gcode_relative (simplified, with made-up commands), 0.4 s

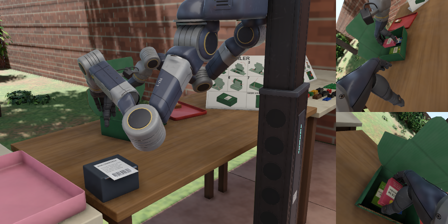R 493 55 900, -1 0 -100, 100 -2 -1, 81, tips 15 -2 125, 21 95 125, 4 94 125, -13 95 122, -28 91 109. L 402 260 923, -1 0 -100, -57 82 0, 96, tips 16 12 123, 21 -105 124, 4 -106 125, -12 -106 122, -28 -104 102. Base. Camera -385 1028 1255, 55 -79 -28, -82 -57 -3

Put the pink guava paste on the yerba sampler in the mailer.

T1 G91 G1 X20.7 Y-1.9 Z-60.7 A-0.1 B0.1 C2.2 S66.3
